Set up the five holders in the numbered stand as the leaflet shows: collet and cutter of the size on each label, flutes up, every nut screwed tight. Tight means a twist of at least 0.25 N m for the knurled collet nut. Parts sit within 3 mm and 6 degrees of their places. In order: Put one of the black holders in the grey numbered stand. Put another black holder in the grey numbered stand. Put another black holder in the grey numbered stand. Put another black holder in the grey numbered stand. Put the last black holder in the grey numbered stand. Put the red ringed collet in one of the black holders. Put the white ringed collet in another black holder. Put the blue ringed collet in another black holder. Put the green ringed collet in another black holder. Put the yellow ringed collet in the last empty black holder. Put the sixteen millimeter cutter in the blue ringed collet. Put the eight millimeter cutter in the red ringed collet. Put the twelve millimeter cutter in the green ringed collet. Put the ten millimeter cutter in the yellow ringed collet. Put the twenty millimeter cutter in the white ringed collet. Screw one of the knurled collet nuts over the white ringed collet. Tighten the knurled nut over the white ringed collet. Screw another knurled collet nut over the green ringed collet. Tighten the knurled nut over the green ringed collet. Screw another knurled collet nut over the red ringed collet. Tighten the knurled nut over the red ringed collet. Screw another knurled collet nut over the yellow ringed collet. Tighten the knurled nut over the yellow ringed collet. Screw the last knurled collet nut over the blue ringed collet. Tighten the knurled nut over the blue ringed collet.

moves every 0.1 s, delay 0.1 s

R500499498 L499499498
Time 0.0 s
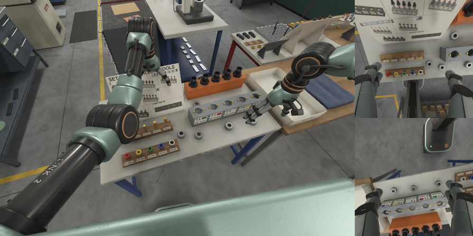C555 R584612331500600500401500484126t500425646i512574647m488574647e626517274 L472614375500600500599500516126t500575645i512426647m488426647e460576299

R499496498 L499496498
R499489498e498489502 L499489498e499489501
R499481498e499481501 L499481498e499481501
R500474498e499477500 L499474498e499475501
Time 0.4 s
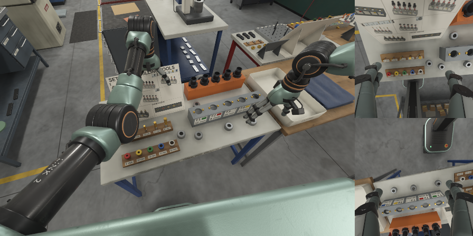C555 R583611331500600500401500484126t500425646i512574647m488574647e625517274 L472613375500600500599500516126t500575645i512426647m488426647e460577299

R500474497e499477500 L499475498e499475502
R500477497e499478501 L499477498e499476501
R500478498e498476502 L499478498e499476501
R500478498e498476502 L499478498e499477501
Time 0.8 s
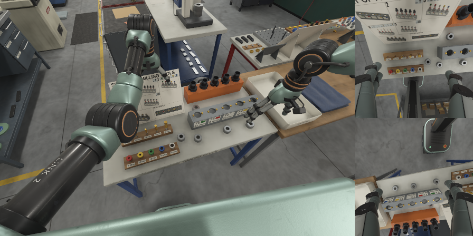C555 R584610331500600500401500484126t500425646i512574647m488574647e626518273 L472612375500600500599500516126t500575645i512426647m488426647e460577300

R499481498e497477504 L499482498e499478500
R499488498e497481505 L499488498e499483500
Re497489505
hold
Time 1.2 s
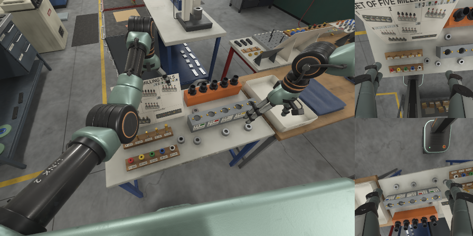C555 R584612331500600500401500484126t500425646i512574647m488574647e626517274 L472613375500600500599500516126t500575645i512426647m488426647e460577299

hold
hold
hold
hold
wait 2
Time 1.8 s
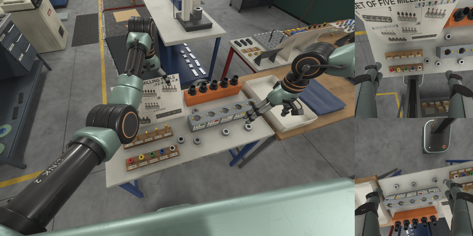C555 R584612331500600500401500484126t500425646i512574647m488574647e626516274 L472613375500600500599500516126t500575645i512426647m488426647e460576299

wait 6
B502498499
B506494496
B511487492
B517479488
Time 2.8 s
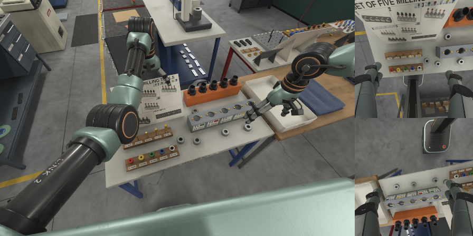C555 R584611332500600500401500484126t500425646i512574647m488574647e627516276 L472613376500600500599500516126t500575645i512426647m488426647e462576301

B523472484
B529466480
B533461476
B537456473
